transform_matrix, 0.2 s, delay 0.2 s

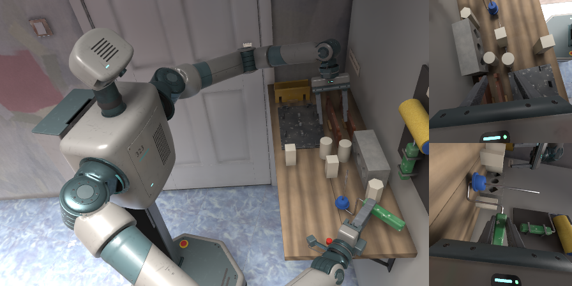R 741 106 100, 41 91 0, 0 0 100, 29. L 609 466 134, 15 -33 -93, -98 -16 -11, 76. Base. Camera 616 -579 997, -33 66 -67, 94 30 -16
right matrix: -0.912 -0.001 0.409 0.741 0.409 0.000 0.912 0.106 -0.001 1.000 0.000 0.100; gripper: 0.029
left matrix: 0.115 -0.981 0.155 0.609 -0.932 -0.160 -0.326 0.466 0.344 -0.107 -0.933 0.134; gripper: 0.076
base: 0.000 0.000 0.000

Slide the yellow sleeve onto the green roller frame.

right matrix: -0.913 -0.003 0.408 0.741 0.408 0.000 0.913 0.106 -0.002 1.000 0.001 0.100; gripper: 0.019
left matrix: -0.017 -0.994 0.110 0.592 -0.989 0.001 -0.147 0.594 0.146 -0.111 -0.983 0.151
